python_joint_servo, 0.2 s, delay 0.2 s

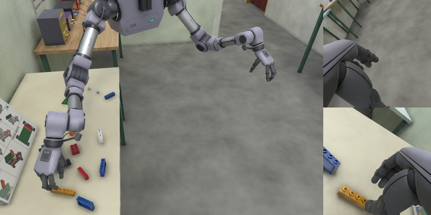R joints 28 42 57 15 -58 34, 534 -710 75, 3 -4 -100, 65 -75 5, 32, tips 15 23 124, 23 70 126, 5 70 125, -11 40 66, -27 38 59. L joints 26 26 93 25 -82 1, 592 424 134, 0 0 -100, -100 0 0, 96, tips 15 12 123, 26 -105 124, 5 -106 125, -16 -106 122, -40 -102 103. Torso joints 387. Base. Camera 1191 -735 846, -62 48 -62, 61 79 0
right.servo_j([0.489, 0.724, 0.997, 0.262, -1.004, 0.588])
right.gripper.move(0.032)
right.move_thumb(0.015, 0.023, 0.124)
right.move_index(0.023, 0.070, 0.126)
right.move_middle(0.005, 0.070, 0.125)
right.move_ring(-0.011, 0.040, 0.066)
right.move_little(-0.027, 0.038, 0.059)
left.servo_j([0.451, 0.446, 1.627, 0.442, -1.427, 0.024])
left.gripper.move(0.096)
left.move_thumb(0.015, 0.012, 0.123)
left.move_index(0.026, -0.105, 0.124)
left.move_middle(0.005, -0.106, 0.125)
left.move_ring(-0.016, -0.106, 0.122)
left.move_little(-0.040, -0.102, 0.103)
torso.move(0.387)
base.move(0.000, 0.000, 0.000)

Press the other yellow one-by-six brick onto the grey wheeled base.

right.servo_j([0.513, 0.687, 0.894, 0.238, -0.916, 0.563])
right.move_thumb(0.015, 0.024, 0.124)
right.move_index(0.022, 0.070, 0.126)
right.move_ring(-0.012, 0.041, 0.065)
